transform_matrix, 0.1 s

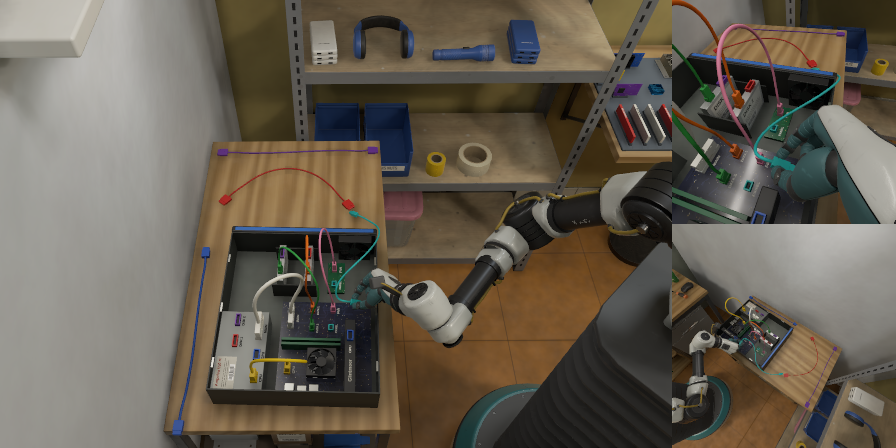R 307 -543 111, 49 -36 -80, -69 -71 -11, 0, tips 14 38 123, 16 60 125, 7 44 65, -10 43 58, -21 41 53. Base. Camera 746 -130 1215, -40 -44 -81, -74 68 0
matrix: 0.530 -0.692 0.490 0.307 -0.603 -0.714 -0.357 -0.543 0.597 -0.106 -0.795 0.111; gripper: 0.000; thumb: 0.014 0.038 0.123; index: 0.016 0.060 0.125; middle: 0.007 0.044 0.065; ring: -0.010 0.043 0.058; little: -0.021 0.041 0.053
base: 0.000 0.000 0.000

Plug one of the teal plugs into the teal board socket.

matrix: 0.439 -0.691 0.574 0.290 -0.538 -0.714 -0.448 -0.535 0.720 -0.112 -0.685 0.104; thumb: 0.015 0.043 0.121; index: 0.017 0.054 0.124; little: -0.021 0.041 0.052
